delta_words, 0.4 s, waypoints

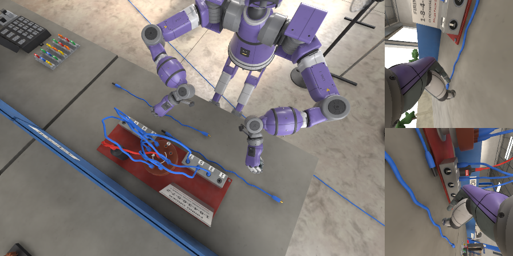R -203 821 450, -58 71 41, -58 0 -82, 13, tips 15 27 124, 15 66 125, 6 43 74, -10 41 66. L 298 822 143, 60 71 -37, 52 0 85, 13, tips 15 -28 124, 15 -67 125, 6 -44 74, -10 -40 66. Base. Camera 871, -1 92 39, 100 1 0

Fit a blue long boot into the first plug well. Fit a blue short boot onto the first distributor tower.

R left 1 tipnear 1 open 1t499499500i500500500m500500500r500501499 L away 1 tipaway 0 close 1t500500500i501501500m500499500r500499499 B523563500
